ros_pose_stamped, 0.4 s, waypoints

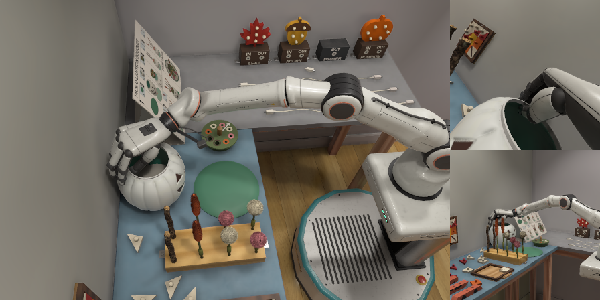R 981 -25 167, 51 29 -81, 69 42 59, 0, tips 22 56 176, 34 76 178, 10 76 178, -14 57 89, -30 56 81. Base. Camera 763 539 1057, -8 -58 -81, -100 9 3
pose: {position: {x: 0.9813, y: -0.0255, z: 0.1666}, orientation: {x: 0.466, y: 0.828, z: 0.267, w: 0.159}}
gripper: {position: 0.0000}
thumb: {thumb_x: 0.0218, thumb_y: 0.0556, thumb_z: 0.1763}
index: {index_x: 0.0335, index_y: 0.0763, index_z: 0.1784}
middle: {middle_x: 0.0104, middle_y: 0.0759, middle_z: 0.1777}
ring: {ring_x: -0.0138, ring_y: 0.0573, ring_z: 0.0894}
little: {little_x: -0.0297, little_y: 0.0560, little_z: 0.0805}
base: {forward: 0.0000, left: 0.0000, turn_left: 0.000}

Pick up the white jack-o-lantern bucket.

pose: {position: {x: 0.9802, y: -0.0257, z: 0.1743}, orientation: {x: 0.466, y: 0.829, z: 0.266, w: 0.158}}
gripper: {position: 0.0005}
thumb: {thumb_x: 0.0255, thumb_y: 0.0892, thumb_z: 0.1616}
index: {index_x: 0.0294, index_y: 0.0584, index_z: 0.1710}
middle: {middle_x: 0.0078, middle_y: 0.0588, middle_z: 0.1688}
ring: {ring_x: -0.0138, ring_y: 0.0583, ring_z: 0.0840}
little: {little_x: -0.0291, little_y: 0.0571, little_z: 0.0763}
